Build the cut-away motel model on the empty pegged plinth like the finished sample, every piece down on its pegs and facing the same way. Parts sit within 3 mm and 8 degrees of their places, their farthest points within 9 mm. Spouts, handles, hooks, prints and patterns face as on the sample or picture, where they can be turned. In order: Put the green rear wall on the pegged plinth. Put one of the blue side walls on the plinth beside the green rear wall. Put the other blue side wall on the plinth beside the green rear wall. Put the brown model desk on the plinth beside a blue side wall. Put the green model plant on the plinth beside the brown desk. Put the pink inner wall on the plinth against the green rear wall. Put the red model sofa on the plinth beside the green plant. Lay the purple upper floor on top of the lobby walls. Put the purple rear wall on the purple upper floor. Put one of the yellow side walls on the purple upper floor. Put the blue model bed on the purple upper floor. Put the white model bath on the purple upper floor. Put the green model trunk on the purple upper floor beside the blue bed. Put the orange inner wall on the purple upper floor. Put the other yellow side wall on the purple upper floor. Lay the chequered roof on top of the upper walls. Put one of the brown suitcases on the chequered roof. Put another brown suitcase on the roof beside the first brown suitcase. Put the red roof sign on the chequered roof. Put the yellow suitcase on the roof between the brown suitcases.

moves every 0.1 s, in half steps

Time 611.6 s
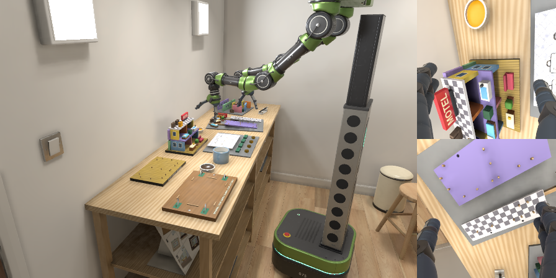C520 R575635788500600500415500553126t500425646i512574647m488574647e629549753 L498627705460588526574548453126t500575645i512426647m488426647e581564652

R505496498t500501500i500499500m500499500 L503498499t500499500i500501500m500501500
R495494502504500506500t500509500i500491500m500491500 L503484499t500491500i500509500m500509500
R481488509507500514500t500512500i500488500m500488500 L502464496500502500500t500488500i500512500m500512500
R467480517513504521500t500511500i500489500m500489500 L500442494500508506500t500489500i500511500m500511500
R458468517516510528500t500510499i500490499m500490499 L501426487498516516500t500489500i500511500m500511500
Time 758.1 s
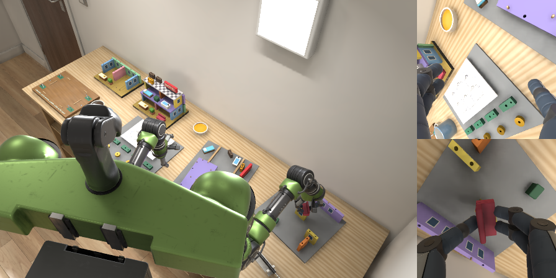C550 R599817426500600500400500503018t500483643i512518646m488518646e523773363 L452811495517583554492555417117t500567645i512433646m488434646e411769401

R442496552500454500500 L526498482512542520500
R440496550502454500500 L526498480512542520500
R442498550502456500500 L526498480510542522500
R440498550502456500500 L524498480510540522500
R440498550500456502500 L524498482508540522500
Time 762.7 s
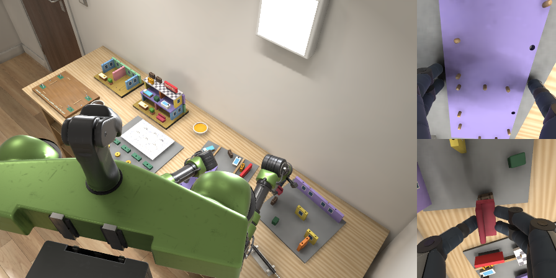C550 R572816450500600500423500436018t500483643i512518646m488518646e516774364 L483841476504600507414500551117t500567645i512433646m488433646e437757406

hold
Rt500524489m500478491 Lt500495500i500505500m500505500
Rt500522491i500479491m500480492 Lt500487500i500512500m500513500
Rt500521491i500480491 Li500512500
Rt500520492i500481492m500481493 Lt500493501i500505501m500505501
Rm500482493 Lt500485502i500510502m500510502
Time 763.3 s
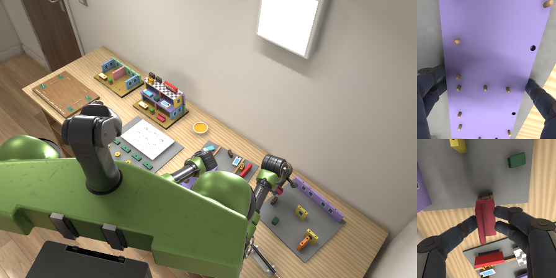C550 R572816450500600500423500436018t500483644i512518646m488518646e516774364 L483842475504600507414500551101t500560645i512441646m488441646e437757405

Rt500519492i500482493m500483493 Lt500475501i500518502m500518502
L496494498t500475501i500520502m500520502
L498478498t500473500i500523501m500523501
R494498500 L498454500
R480496508500498500500 L496422502502496500500
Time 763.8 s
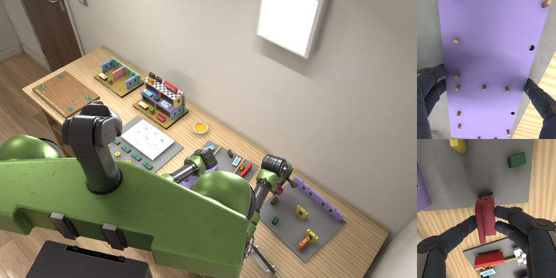C550 R572816450500600500423500436018t500482644i512517646m488518646e516774364 L483837476504600507414500551099t500557646i512441647m488441647e436758405

R462496518500496500500 L490398502502492498500
R438496532500494500500 L480382504504482498500
R416496544500492500500 L470382506504470496500
R400498552500492500500 L462402508508462494500
R392498556502490500500 L458430510510458490500
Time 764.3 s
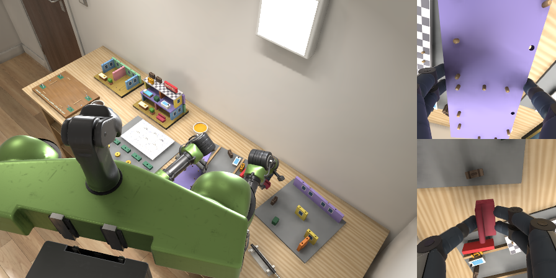C550 R557816458500600500427500432018t500482644i512517646m488518646e513773366 L479815477505599512406501535099t500557646i512441647m488441647e432761402

R394498552502490500500 L458456508514458486500
R400498546500492500500 L460472508516460482500
R418498536500494500500 L462484506518462480500
R436498528500494500500 L462492506520464478500
R462498516 L462496506520464476500
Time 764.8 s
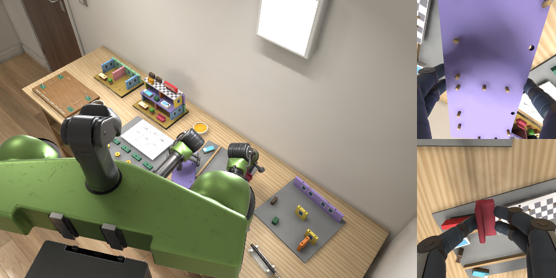C550 R539816467500600500431500428018t500482644i512517646m488518646e509773370 L471810480514595527401512508099t500557646i512441647m488441647e425766399

L462498506518462476500
L462498506516462476500
L462500508514460476500
L460500508512460476500
L458500508510460476500
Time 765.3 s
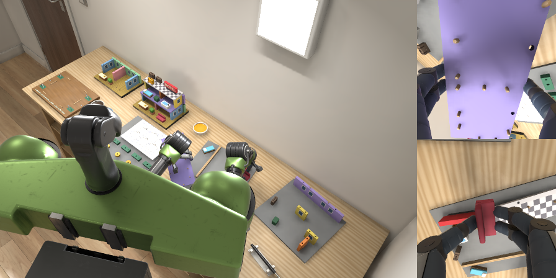C550 R538816468500600500431500428018t500482644i512517646m488518646e509772371 L463810482520588542406530482099t500557646i512441647m488441647e418770394

L458498508510460478500
L456500506508460478500
L458498508506458476500
L456500508506458476500
L456500508504458476500
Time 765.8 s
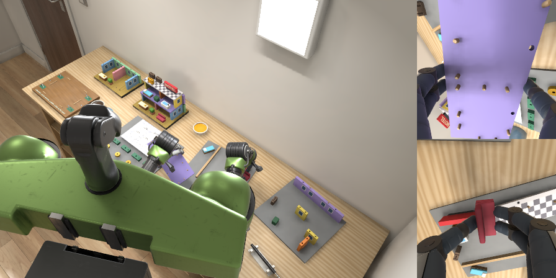C550 R538816468500600500431500428018t500482644i512517646m488518646e509772371 L454810484520582553422546457099t500557646i512441647m488441647e412772391

L456500508504460478500
L454498508502460476500
L454498510502458476500
L454498508500458476500
L454500508498458478500
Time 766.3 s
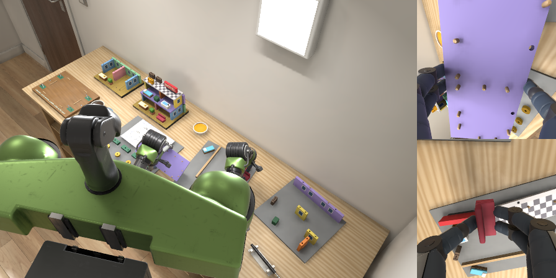C550 R538816468500600500431500428018t500482644i512517646m488518646e509772371 L445810487517579559448558438099t500557646i512441647m488441647e407773388

L456498508498458476500
L456498508496458476500
L454498508496458476500
L454498508494460478500
L454498508494460478500
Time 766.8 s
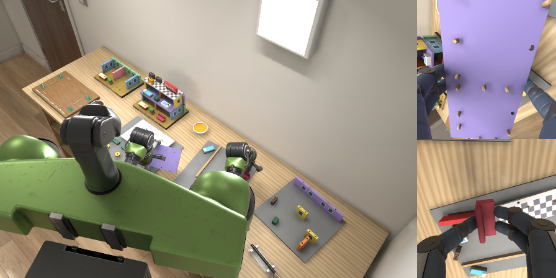C550 R538816468500600500431500428018t500482644i512517646m488518646e509772371 L435810489512578561479562425099t500557646i512441647m488441647e404774388

L454498508494460476500
L454498508494458476500
L454498508492458476500
L454496508490460476500
L456496508490460476500
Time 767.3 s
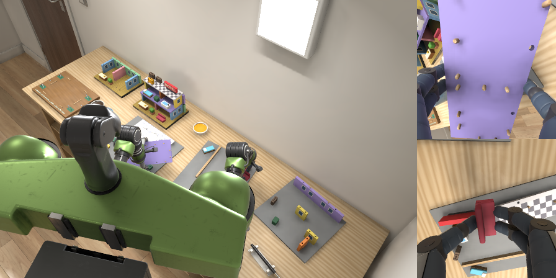C550 R538816468500600500431500428018t500482644i512517646m488518646e509772371 L426810491507580559514558420099t500557646i512441647m488441647e401774389

L456496506490460478500
L456498506490460478500
L458498506488462478500
R500498498 L462498506490466480500
L470498504492472484500
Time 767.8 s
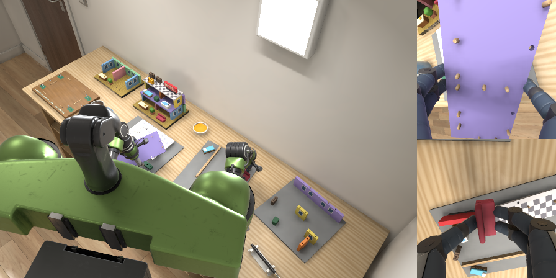C550 R538816468500600500431500428018t500482644i512517646m488518646e509772371 L417810493504584554544547424099t500557646i512441647m488441647e398773391

L478498502494480488500
L488498500496488492500
hold
L498498498500498500500
hold
hold
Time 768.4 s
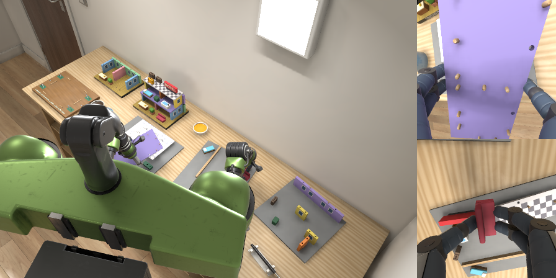C550 R538816468500600500431500428018t500482644i512517646m488518646e509772371 L415810493504585553552543426099t500557646i512441647m488441647e397773392

hold
hold
hold
R502500498
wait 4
B501502500
B503506500
B507511500
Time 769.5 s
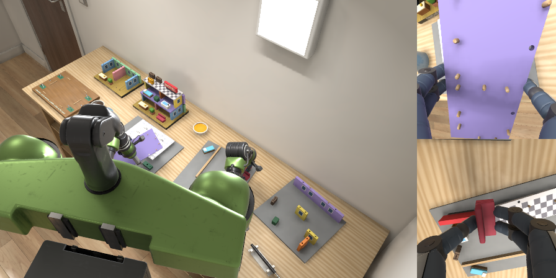C550 R538816468500600500431500428018t500482644i512517646m488518646e508772371 L414810494503585553552544426099t500557646i512441647m488441647e396773393

B510517500
B512522500
B514526500
B517530500
B520535500
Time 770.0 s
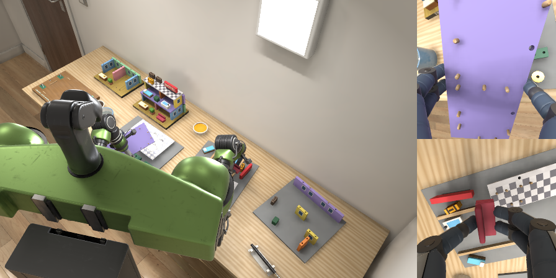C550 R526816479500600500431500428018t500482644i512517646m488518646e499772380 L403810504504585553552544426099t500557646i512441647m488441647e387773402

B522539500
R498498498 B525543500
B527546500
B529550500
B530553500
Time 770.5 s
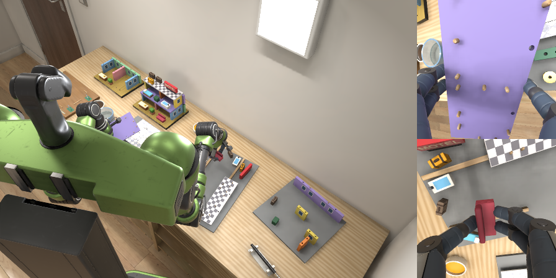C550 R507816497500600500431500428018t500482644i512517646m488518646e479772398 L383810522504585553552544426099t500557646i512441647m488441647e368773419

B532557500
B534559500
B535561500
B536563500
L500498498 B537565500
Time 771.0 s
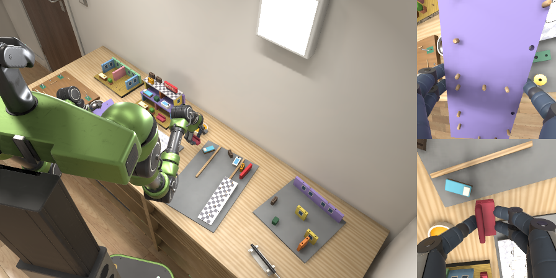C550 R480816520500600500431500428018t500482644i512517646m488518646e453772421 L356810546504585553552544426099t500557646i512441647m488441647e341773442

Rt500518492i500483493 B538567500
B539568500
B539569500
B539569500
B539568500
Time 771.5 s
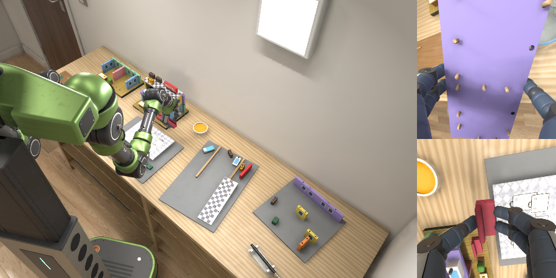C550 R453816545500600500431500428018t500482644i512518646m488517646e423772448 L329810570504585553552543426099t500557646i512441647m488441647e311773469

B539568499
B539567499
B538567500
B537565500
B536564500
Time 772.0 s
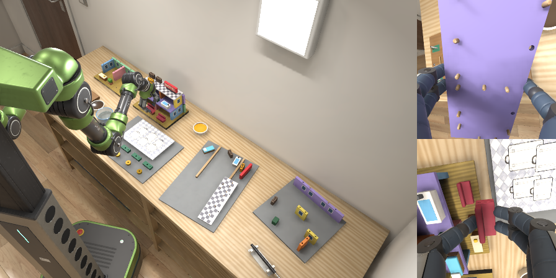C550 R421816574500600500431500428018t500482644i512518646m488517646e394772474 L297810599504585553552543426099t500557646i512441647m488441647e282773496

B535561500
B533559500
B532556500
B530553500
B529550500
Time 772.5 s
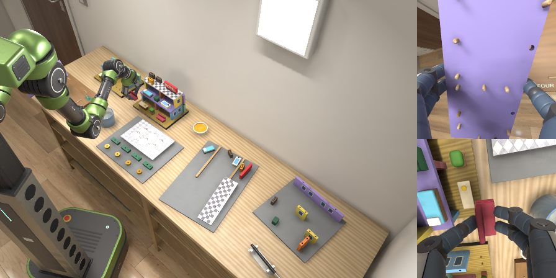C550 R395816596500600500431500428018t500482644i512518646m488517646e368772497 L272810622504585553552543426099t500557646i512441647m488441647e257773519

B526546500
B524543500
B522538500
B520534500
B517530500
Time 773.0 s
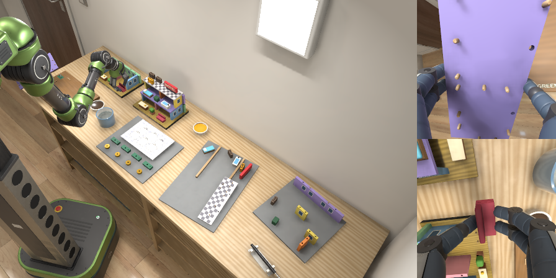C550 R378816612500600500431500428018t500482644i512518646m488517646e350772514 L254810638504585553552543426099t500557646i512441647m488441647e238773535

B514526500
B512521500
B509516500
B506511500
B504506500
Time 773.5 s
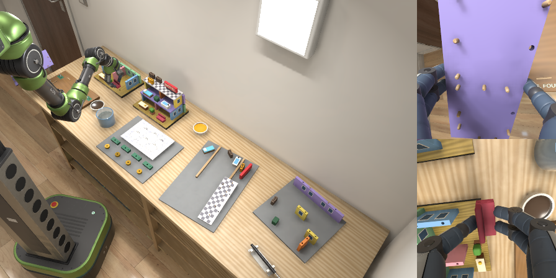C550 R370816619500600500431500428018t500482644i512518646m488517646e341772521 L247811644504585553552543426099t500557646i512441647m488441647e230773543

hold
hold
hold
hold
hold
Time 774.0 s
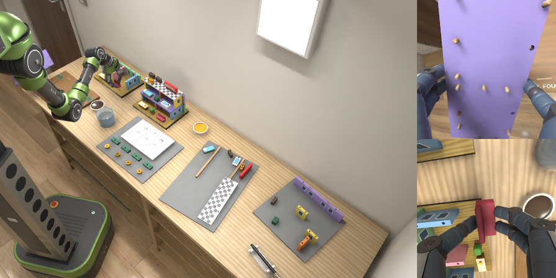C550 R371816619500600500431500428018t500482644i512518646m488517646e341772522 L247810644504585553552544426099t500557646i512441647m488441647e229773543

hold
R496498514
R492500530500498502500
R486504554498496504500
R480514570498496506500
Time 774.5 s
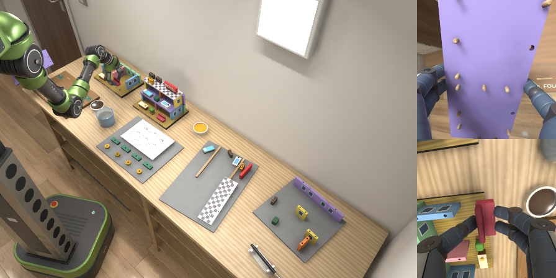C550 R369817625499600499432499427018t500482644i512518646m488517646e342771526 L247810644504585553552544426099t500557646i512441647m488441647e229773544

R478536576498496506500
R478558572
R484574552500498504500
R490578532
R494570512
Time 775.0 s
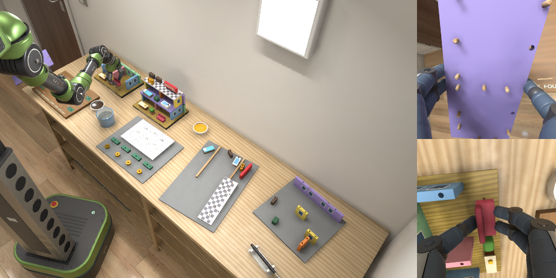C550 R366830637496600498433495426018t500482644i512518646m488517646e343764540 L247810645504585553552543426099t500557646i512441647m488441647e229773543

R498554502
R498532498
R500514498
hold
hold
hold
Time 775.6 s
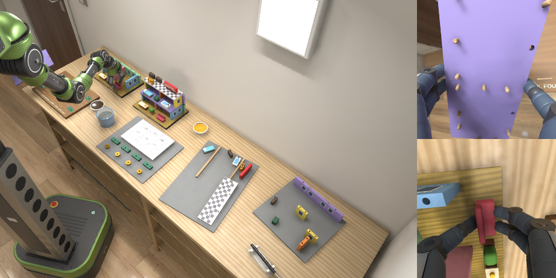C550 R365836638496600498433496426018t500482644i512518646m488517646e343763541 L247810645504585553552544426099t500557646i512441647m488441647e229773543

R500500496500500498500
R500504496500500496500
R500508496
R500512496
R500514498
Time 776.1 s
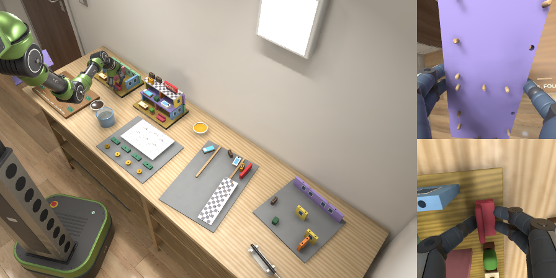C550 R365838637497600498433497426018t500482644i512518646m488517646e342764541 L247810644504585553552544426099t500557646i512441647m488441647e229773543

R500516498
R500516496
R500514494
hold
hold
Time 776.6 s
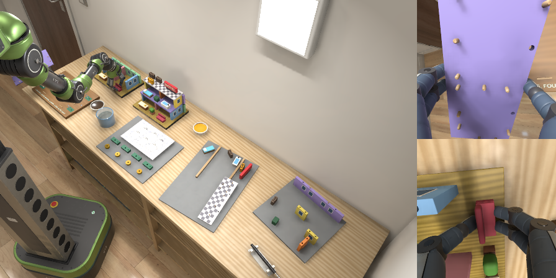C550 R365839637498600499433497426018t500482644i512517645m488517645e343763542 L247810644504585553552544426099t500557646i512441647m488441647e229773543

hold
R500506496t500514495i500488496m500488496 L500478498504500500500
R500504496t500505499i500496499m500496499 L500456498510498498500
R500502496t500499500i500501500m500501500 L498426498516494494500
R500500498t500498500i500502500m500502500 L496406500520488490500
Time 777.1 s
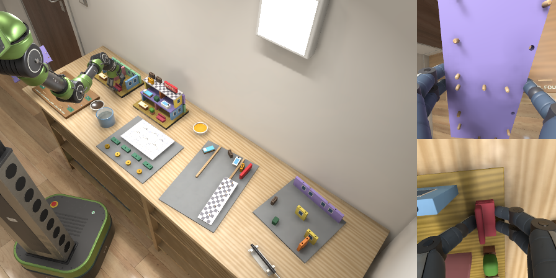C550 R365840637498600498433497426021t500481644i512519646m488519646e343763542 L247803645504582558554547430099t500557646i512441647m488441647e229774542

Rt500497500i500503500m500503500 L492400504518478484500
R500494498t500497500i500504500m500504500 L488408508510470480500
R500478498t500497500i500503500m500503500 L486430512500466476500
R500458496t500497500i500503500m500503500 L484450514492466474500
R504430496t500497501i500503501m500503501 L484468514484466476500
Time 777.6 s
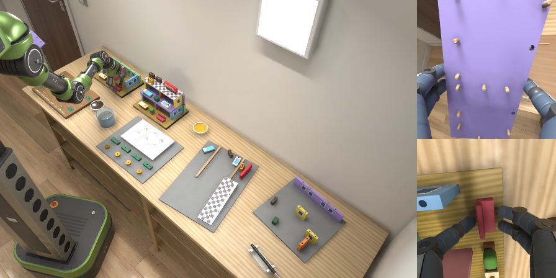C550 R365836637497600498433497426030t500476644i512523646m488523646e342764541 L244787647503579561574539446099t500557646i512441647m488441647e228773544

R510414486t500497501 L486482512480466476500
R528420464500504498500 L488488512476466480500
R548440436502506498500t500498501i500501500m500501500 L488494512476466480500
R566466414500510498500i500501500m500501500 L488494512474468482500
R574484402500512498500 L488496512474468484500
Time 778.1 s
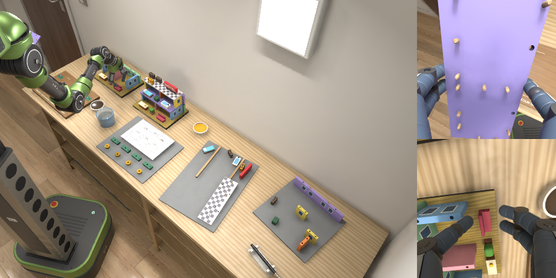C550 R374823627499600499430498428035t500473646i512525647m488525647e343768532 L241785650502588547590518461099t500557646i512441647m488441647e226770552

R574494398500512498500 L486496512474466484500
R574500398500512498500 L486496514474464486500
R568500404500512498500 L486498514478462486500
R562500410500512498500 L486496514482462486500
R548500426500510498500 L484498512484460486500
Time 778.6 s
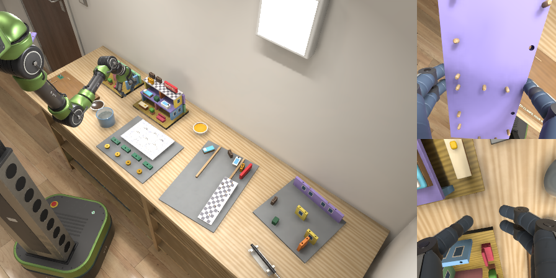C550 R388823607500600500424500435036t500473646i512526647m488526647e344774516 L238785653502595531599503485099t500557646i512441647m488441647e225767559

R536500442500508498500 L484496512486458488500
R520498466 L484498512488458488500
R510498484 L484498514488458490500
L484498514488458490500
L484496514488456492500
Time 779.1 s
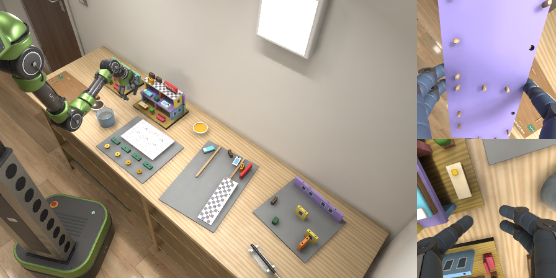C550 R392823601500600500422500437036t500473646i512526647m488526647e343775511 L235785656502598522599495516099t500557646i512441647m488441647e223766561

L484498514488456492500
L484498512488456492500
L484498512488456494500
L482496512488456494500
L484496514488456496500
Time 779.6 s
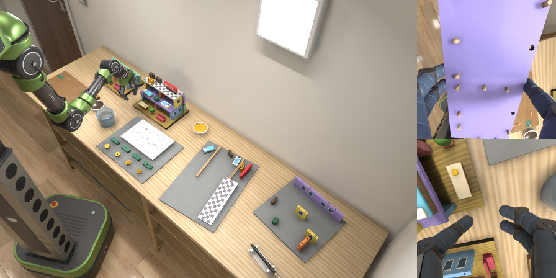C550 R392823602500600500422500437036t500473646i512526647m488526647e343775511 L231785659501599513588493548099t500557646i512441647m488441647e223764564

L484496514488456496500
L484498514488456498500
L484498512488456498500
L484498512490458498500
L486498510490462500500
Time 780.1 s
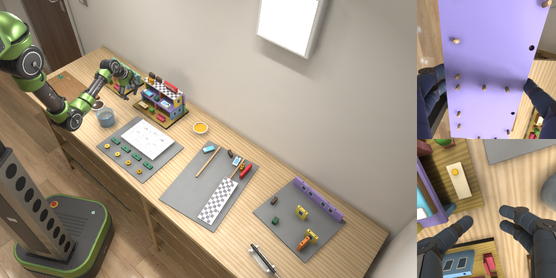C550 R392823602500600500422500437036t500473646i512526647m488526647e343775511 L228785662500600504568497573099t500557646i512441647m488441647e223763567

L488496508492470500500
L492498506494476500500
L494498502
hold
hold
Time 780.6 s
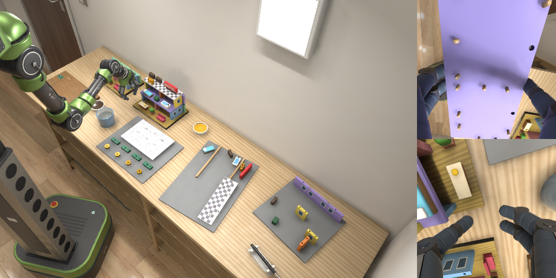C550 R392823602500600500422500437036t500473646i512526647m488526647e343775511 L226785663500600500557500582099t500557646i512441647m488441647e223761568

hold
hold
B500498494
B500494484
B500490471
B499486459
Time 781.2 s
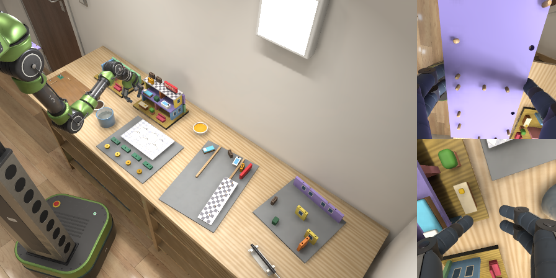C550 R400822595501600500419500441036t500473646i512526647m488526647e346775508 L238786666501600500562499578099t500557646i512441647m488441647e228761570

L508494496500500502500 B499482448
B498479439
B498476432
B498474425
B498473421
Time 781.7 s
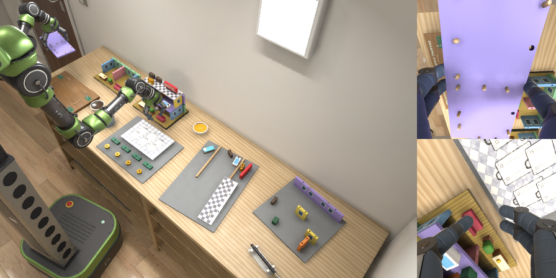C550 R434822558500600500408500462036t500473646i512526647m488526647e360775489 L293785665500600500579500562099t500557646i512441647m488441647e259761575

B498473418
B497472417
B498472418
B498473421
B498475426
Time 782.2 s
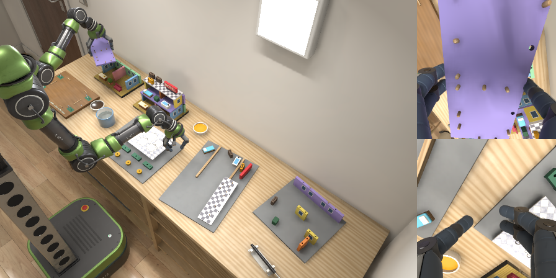C550 R462823505500600500401500490036t500473646i512526647m488526647e371775460 L358785648500600500593500537099t500557646i512441647m488441647e299761572

R498498498 B498477433
B498480442
B499483452
B499487462
B500491474
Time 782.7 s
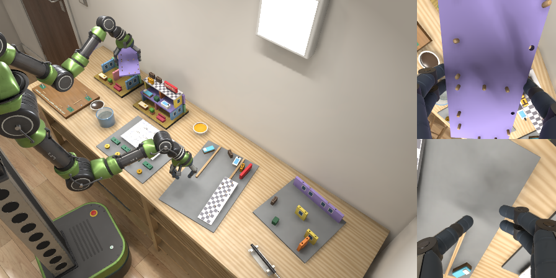C550 R471823468500600500400500508036t500473646i512526647m488526647e373775438 L394785627500600501598500519099t500557646i512441647m488441647e324761562

B500496486
hold
hold
hold
hold
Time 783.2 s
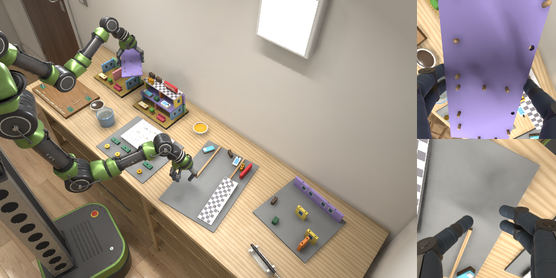C550 R471822466500600500400500509036t500473646i512526647m488526647e373775436 L396785627500600500598500518099t500557646i512441647m488441647e327761561

hold
L498496498
L488496510500494500500
L472498526500486500500
L452498546500474500500
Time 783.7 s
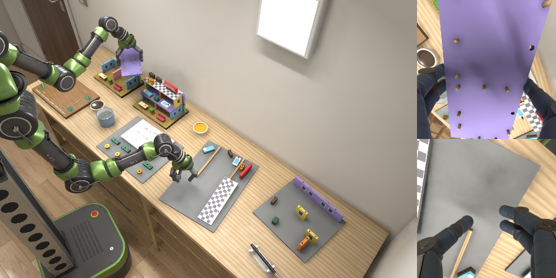C550 R471823466500600500400500509036t500473646i512526647m488526647e373775436 L394785629500600500597500523099t500557646i512441647m488441647e327761562

L436498560500466500500
L426500570500458500500
L418506578500456500500
L414518580500454500500
L412534580502454500500
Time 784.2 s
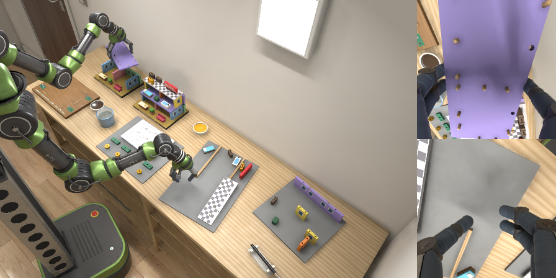C550 R471823466500600500400500509036t500473646i512526647m488526647e373775436 L380786643500600500588500548099t500557646i512441647m488441647e322761566

L416556574502456500500i500522500
L422576568502460500500
L436596554500466502500
L450610542500474502500
L466616526500482500500
